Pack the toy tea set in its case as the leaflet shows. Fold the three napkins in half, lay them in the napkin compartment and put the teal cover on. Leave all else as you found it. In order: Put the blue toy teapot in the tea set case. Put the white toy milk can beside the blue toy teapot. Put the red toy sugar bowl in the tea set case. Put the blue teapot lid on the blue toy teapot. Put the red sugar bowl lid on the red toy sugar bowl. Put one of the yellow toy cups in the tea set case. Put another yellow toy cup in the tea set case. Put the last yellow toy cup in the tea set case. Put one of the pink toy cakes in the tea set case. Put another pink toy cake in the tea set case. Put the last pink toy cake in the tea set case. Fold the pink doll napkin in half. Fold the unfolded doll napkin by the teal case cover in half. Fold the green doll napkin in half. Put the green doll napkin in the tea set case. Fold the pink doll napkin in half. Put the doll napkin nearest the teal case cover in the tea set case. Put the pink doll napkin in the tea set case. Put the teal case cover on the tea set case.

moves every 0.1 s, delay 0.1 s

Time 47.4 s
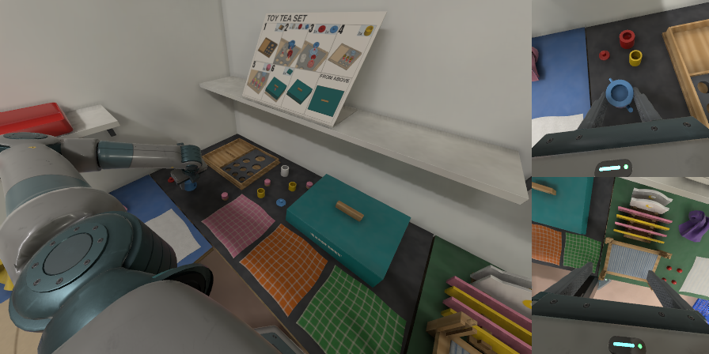C541 R617564249500600500578500437128e643512169 L413645403463584539573500569057e368558334 E538542

L545492529501508500500
L545492529501508500500
L545492529501508499500
L545493530501507499500
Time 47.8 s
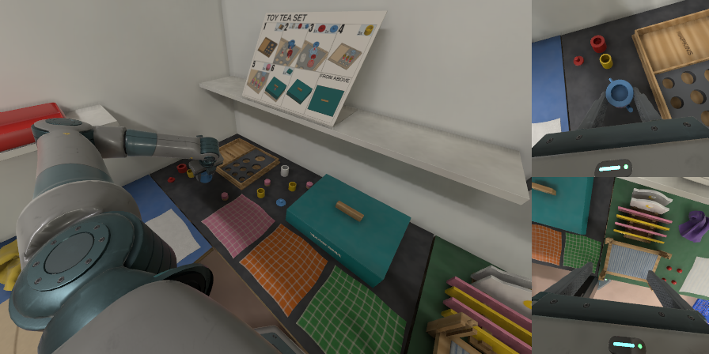C542 R617564249500600500578500437128e643511169 L430642413467584543579500561057e379556347 E538542

L545495531501507500500e536494531
L544497532500508500500e539494531
L544499532500508500500e538494528
L543499533501508499500e539495524
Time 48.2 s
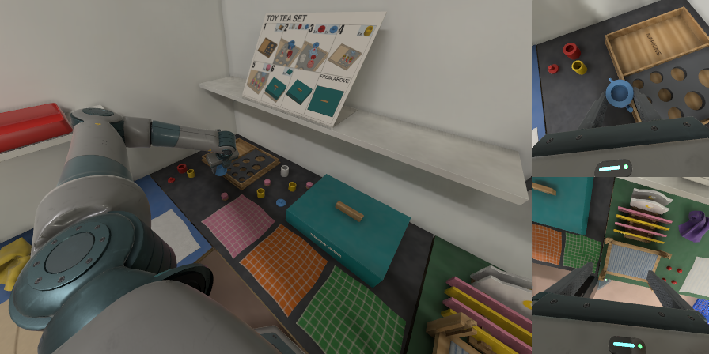C542 R617564249500600500578500437128e643512169 L446642425471584545584500554057e392555358 E538542

L543499533501508500500
L542499533501508500500
L541500532501507500500
L539502530500506499500
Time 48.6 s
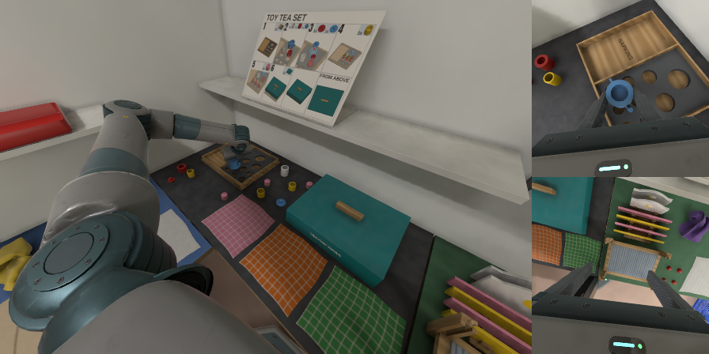C542 R617564248500600500578500437128e643512169 L461642437475584548589500546057e406553367 E538542

L538502530501505499500e540502517
L537503529501505500500e542501516
L536503529501504500500
L536503529501504500500
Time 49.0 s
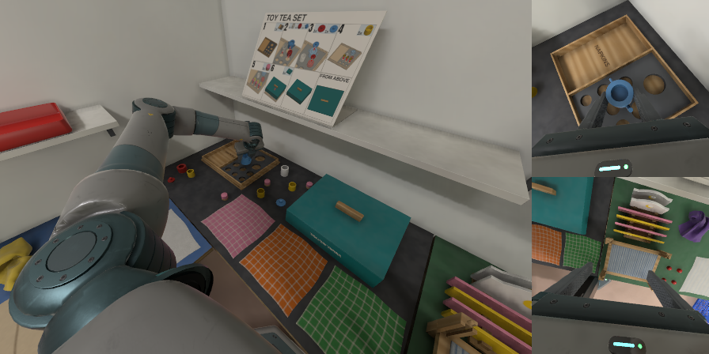C542 R617564248500600500578500437128e643511169 L475643448478584550592500540057e421554373 E538542

L536503530500504499500
L535503529501505500500
L529502524501504500500
L522501518501503500500
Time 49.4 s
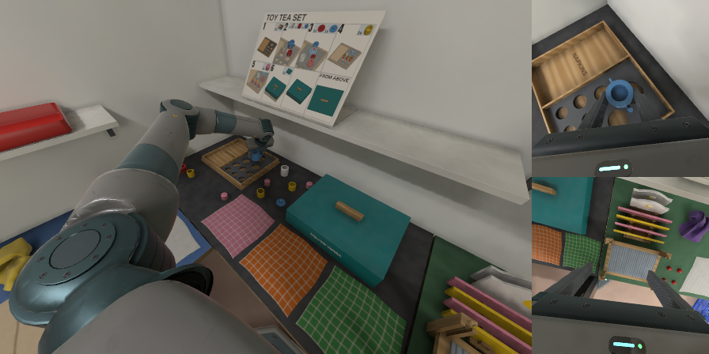C542 R617564248500600500578500437128e642511168 L488645459481584551594500535057e436556376 E538542

L512500509
L505499503
L501498500
hold
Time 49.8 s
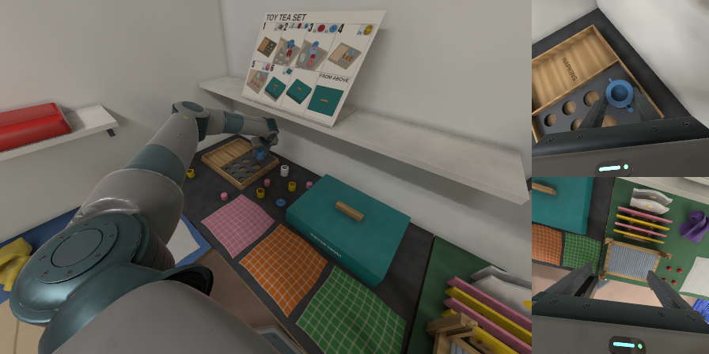C542 R617564248500600500578500437128e642512168 L493646462482584551594500534057e443558377 E538542

hold
L500500499
L500502499
L499504499
L499506499
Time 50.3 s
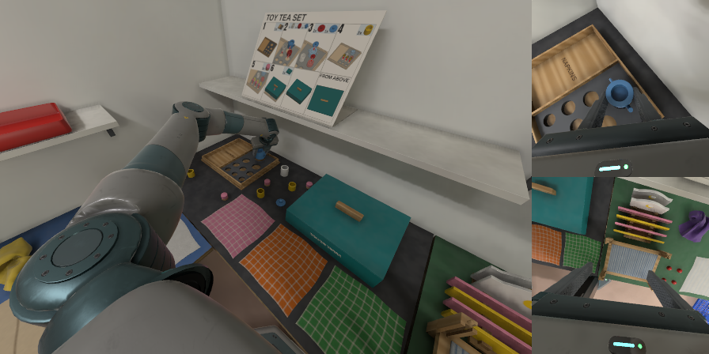C542 R617564248500600500578500437128e642512168 L493646462482584551594500534057e443558377 E538542

L499507499
L500507499
L500506499e508501501
L500504499e507502501
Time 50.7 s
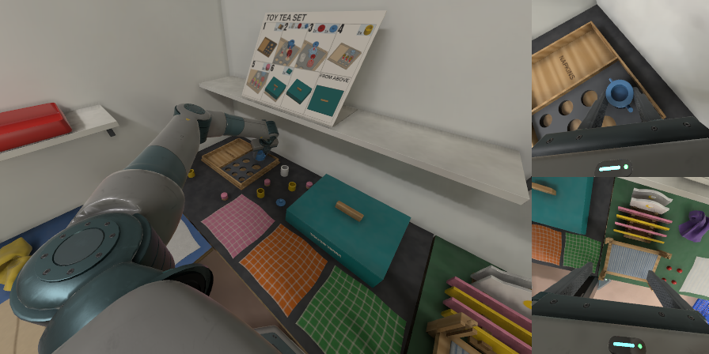C542 R617564248500600500578500437128e642512168 L493649462482584551594500534057e444560377 E538542

Le504500500
hold
L499499499
hold
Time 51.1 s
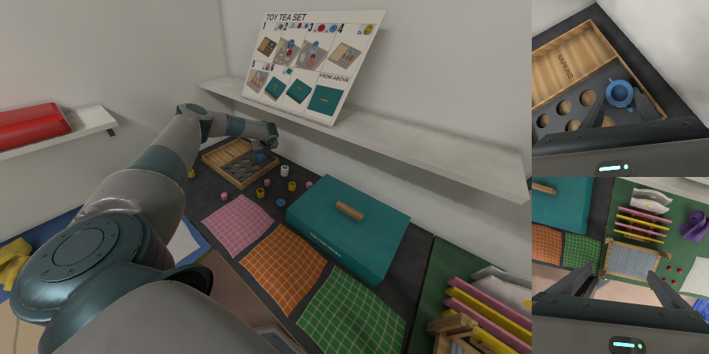C542 R617564248500600500578500437128e642511168 L493650462482584552594500533057e445559377 E538542

hold
hold
L500499499500500500510
hold
hold
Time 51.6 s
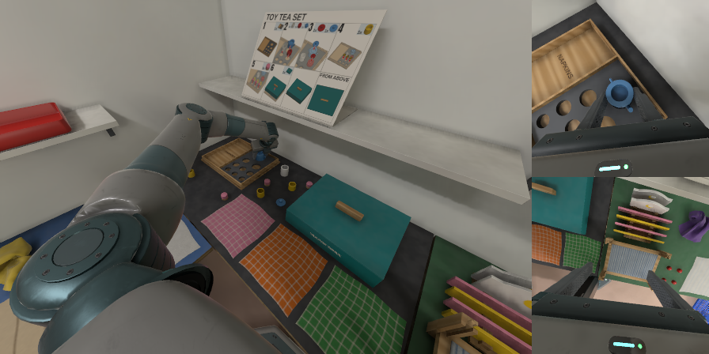C542 R617564248500600500578500437128e642511168 L493650462482584551594500534067e445559377 E538542

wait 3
L500493497502500501500
L501486494505500502500
L502477491510500504500
L503472488511501505500
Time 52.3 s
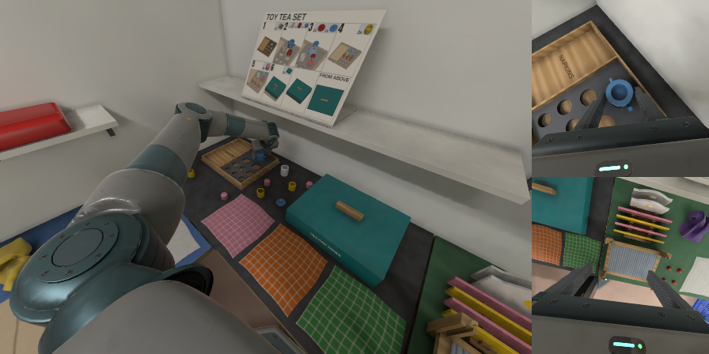C542 R617564248500600500578500437128e642511168 L493648462481582553594500533067e444558377 E538542

L509476485507507504500
L514486483501512502500
L517494482496517501500
L518497481494519501497
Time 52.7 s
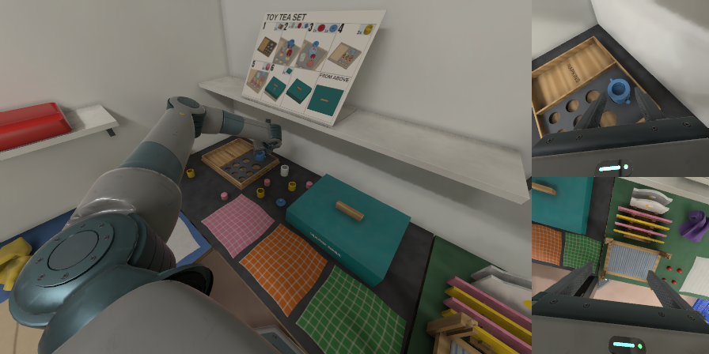C542 R617564248500600500578500437128e642511169 L496641457482576562596501527067e440554377 E538542

L519497481493520501500
L519498480494520501500e491492498
L520498480494521500500
L520498480495521500500
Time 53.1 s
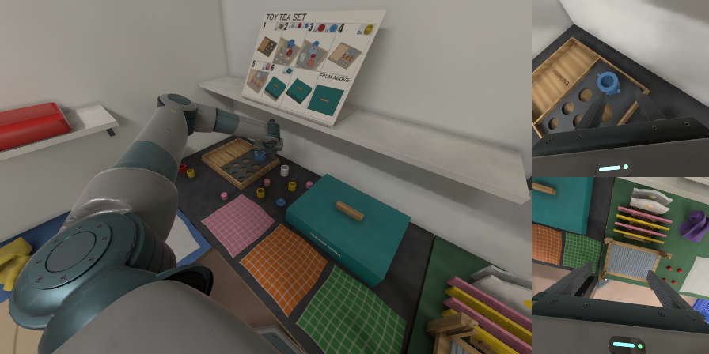C542 R617564248500600500578500437128e642511168 L503640450495581559600504502064e435552376 E538542

L519497481496521499500
L519498480496521499500
L519498480497521499500
L520498480497521499500
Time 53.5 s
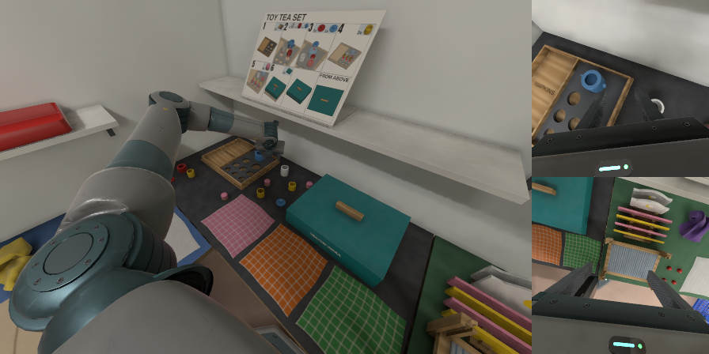C542 R617564248500600500578500437128e642511169 L511640442512584553596503473064e430550375 E538542

L520498480498521499500e496497499
L520498480499522499500
L519497481500522498500
L518498481500521498497
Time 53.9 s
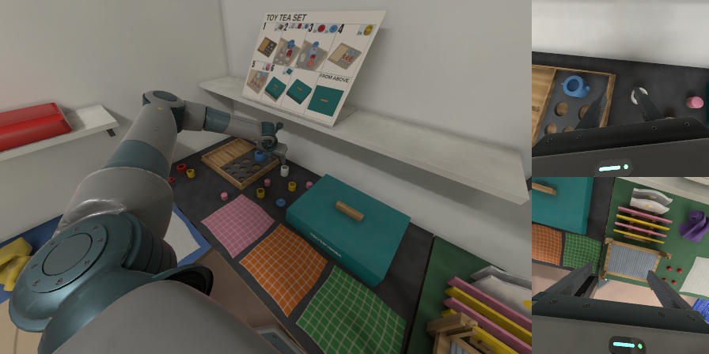C542 R617564248500600500578500437128e642512169 L517640436524585547587502451064e428550375 E538542

L516498484500517498500
L512498487500513498500
L507498492500508498500
hold
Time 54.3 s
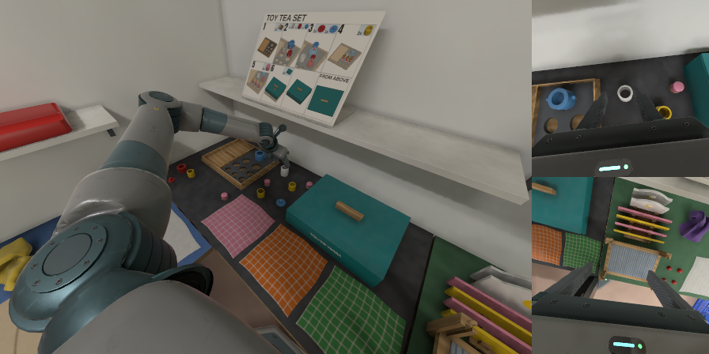C542 R617564248500600500578500437128e642512169 L523639430536584540574501433061e426550374 E538542

hold
L500499499500500500500
hold
hold
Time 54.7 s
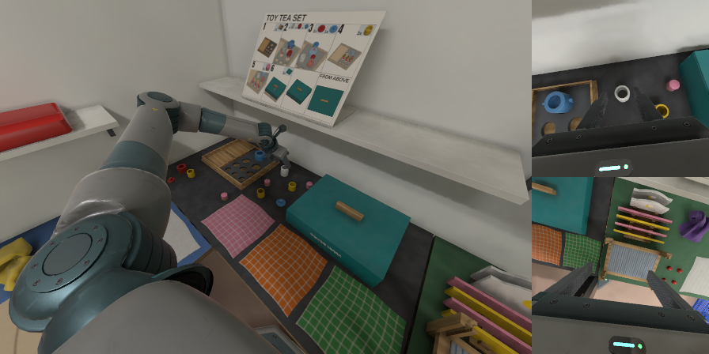C542 R617564248500600500578500437128e642512169 L524639430538584539572500430061e425550374 E538542

hold
L500503500
L501508500500500500496
L503515501
L504520502500500500495e514508504
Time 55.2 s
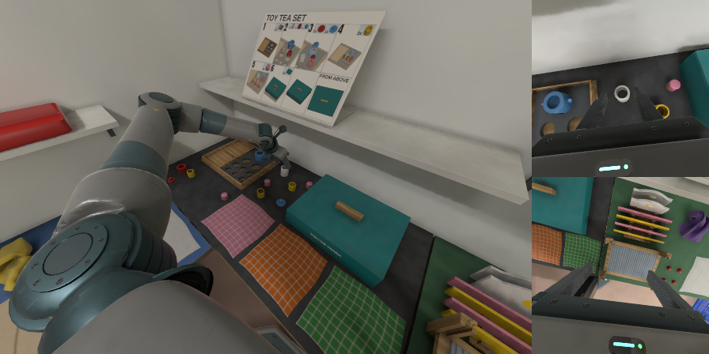C542 R617564248500600500578500437128e642512169 L524641430538584539572500430059e426551374 E538542

L504523502e514509504
L504522502e515508504
L503519501e510510502
L503513500501500500500e509509502
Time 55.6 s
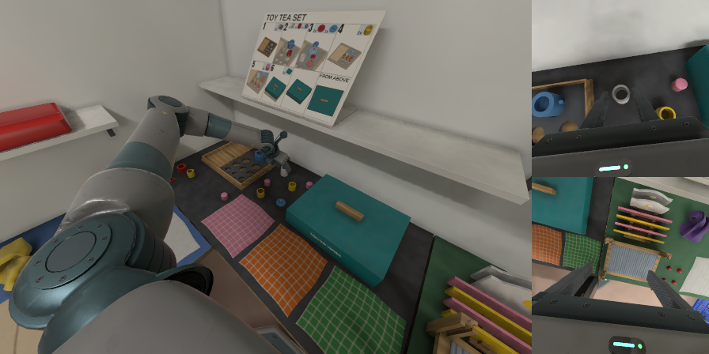C542 R617564248500600500578500437128e642511169 L526648431538584539572500430054e430553375 E538542

L501507500
hold
hold
hold
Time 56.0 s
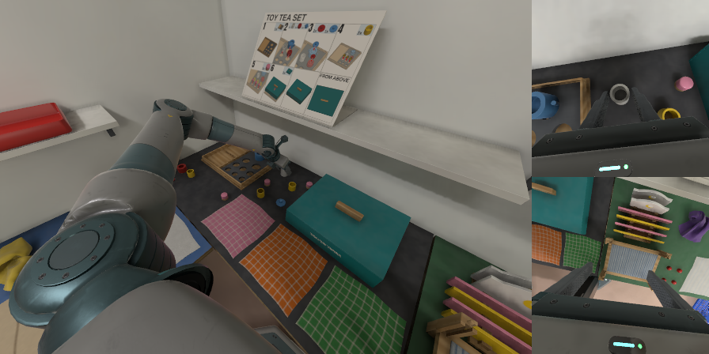C542 R617564248500600500578500437128e642511169 L527652431538584539572500430054e431556376 E538542

L499499499500500500491
hold
L499499499500500500495
hold
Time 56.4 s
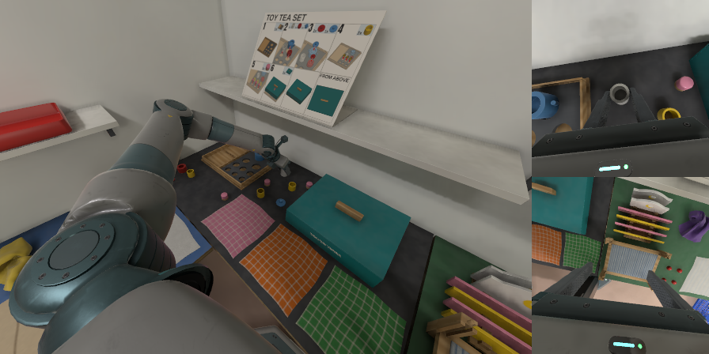C542 R617564248500600500578500437128e642512169 L527652431538584539572500430045e431556376 E538542

L500499499500500500495
hold
hold
hold
L497494497
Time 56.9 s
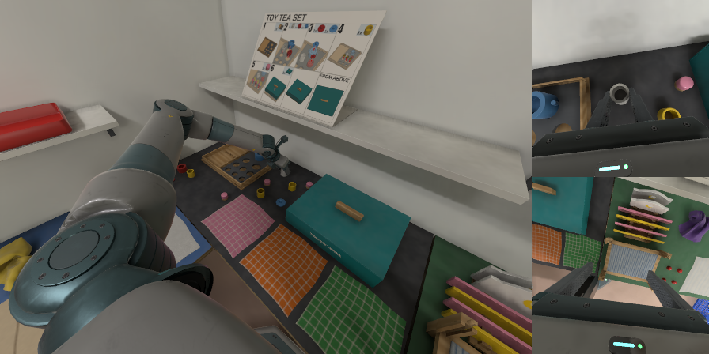C542 R617564248500600500578500437128e642512169 L527652431538584539572500430039e431556376 E538542

L494488494
L490480491
L485476488
L472477490
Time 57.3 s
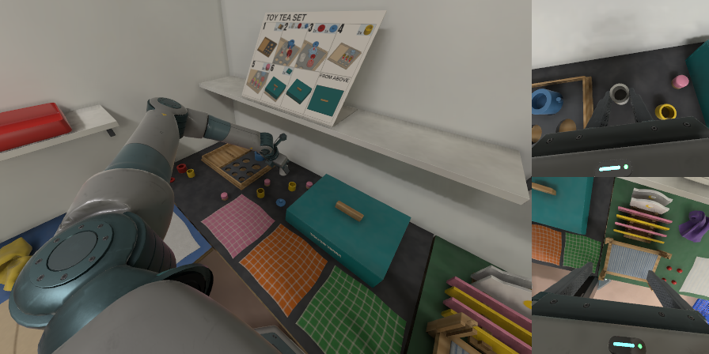C542 R617564248500600500578500437128e642512168 L524648429538584539572500430039e428554375 E538542

Re500500503 L459482493e462491487
L451487499e458494484
L450490505e461495483
L452494515e470498486
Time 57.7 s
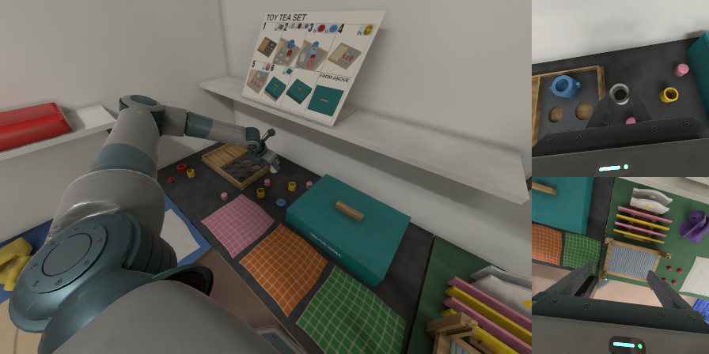C542 R617564248500600500578500437128e642512169 L510642428538584540572500430039e415551371 E538542

L455498525
L457500531
L458500534500499500500
L459501534
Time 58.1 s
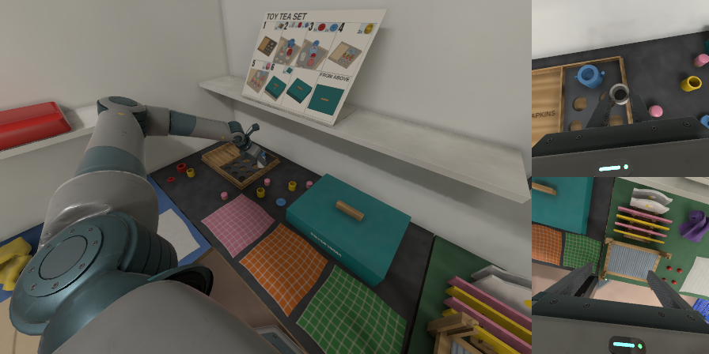C542 R617563248500600500578500437128e642511169 L494641437538584539572500430039e405550366 E538542

L461502534
L464505533e502504501
L467506533
L474506528
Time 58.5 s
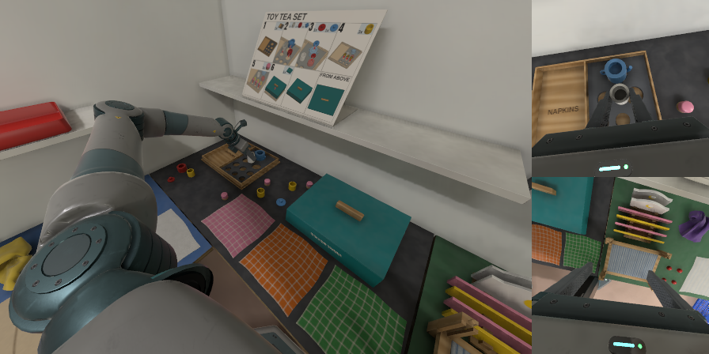C542 R617563249500600500578500437128e643511169 L481643450538584539572499431039e402553365 E538542

L480504521
L489501512
hold
L499498500
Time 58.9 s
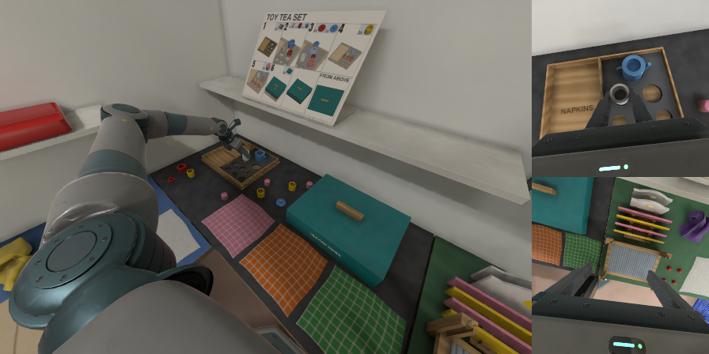C542 R617564248500600500578500437128e643511168 L474645457538584539572500431039e404555365 E538542

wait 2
L500499498
L500500498
L500501498
L501502498500501500500
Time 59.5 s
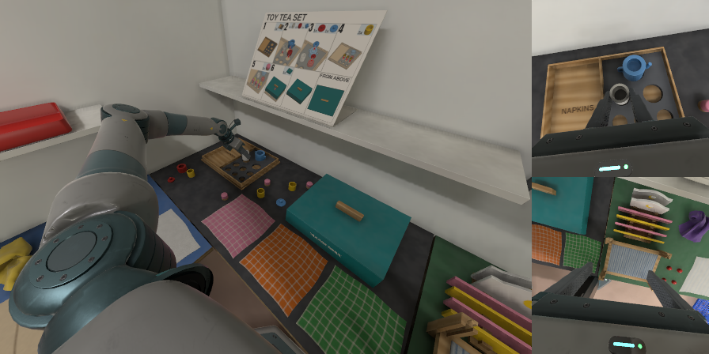C542 R617564248500600500578500437128e643511169 L474645457538584539572500431039e404555365 E538542

L501504498
L501505499
L500506499
L500507499
